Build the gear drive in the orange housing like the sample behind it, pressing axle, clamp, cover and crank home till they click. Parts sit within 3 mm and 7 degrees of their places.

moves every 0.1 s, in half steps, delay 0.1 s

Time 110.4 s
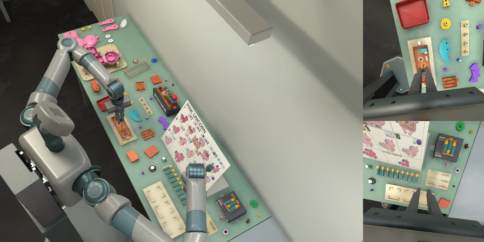C555 R525866403500600500553500415022e515812319 L430887523500600500588500548011e366806577

L498506500
L498504500
hold
hold
hold
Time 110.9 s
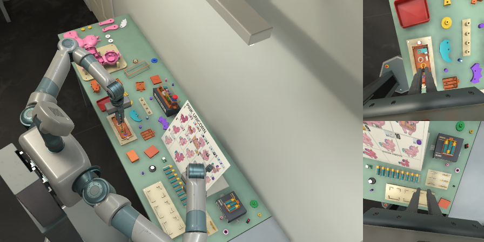C555 R525866403500600500553500415022e515812319 L430889523500600500588500548011e366807577

hold
hold
hold
L496500502
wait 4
L498500500
L496504500
L496508500
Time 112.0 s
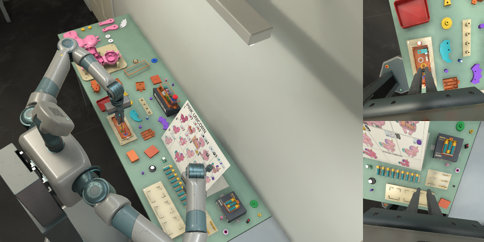C555 R525866403500600500553500415022e515812319 L430889524500600500588500548011e365807577

L496510500
L498512500
L498512500
L498498500
hold
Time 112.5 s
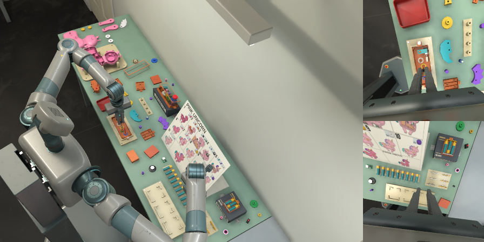C555 R524866402500600500553500415022e515812319 L430890524500600500588500548011e365808577

hold
hold
hold
hold
hold
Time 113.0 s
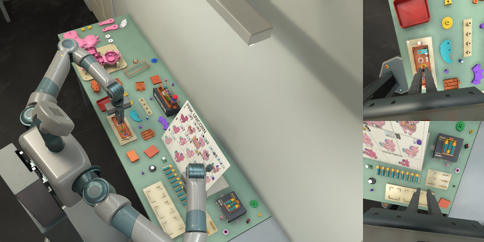C555 R525866403500600500553500415022e515812319 L430890524500600500588500548011e365808577

hold
hold
L496496500
L496494498
L498496498
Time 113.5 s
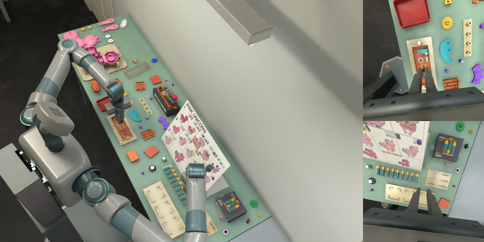C555 R525866403500600500553500415022e515812319 L430890524500600500588500548011e365807577

hold
L498500498
L498502498
L498506498
L498510500
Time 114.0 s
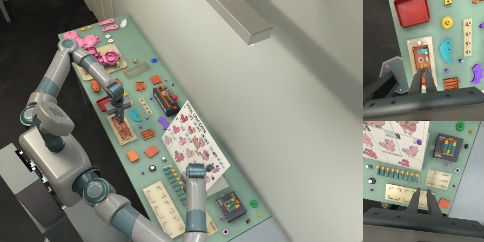C555 R525866403500600500553500415022e515812319 L430890524500600500588500548011e365807577

L498512500
L496514500
L496514500
L496514500
L498514500
